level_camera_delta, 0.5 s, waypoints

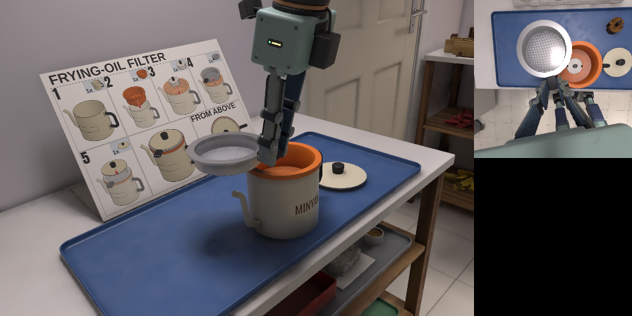R 35 218 483, -18 98 12, 56 0 83, 21. Camera 1221, -3 43 90, 100 8 0

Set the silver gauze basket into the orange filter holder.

R525488500500531500480
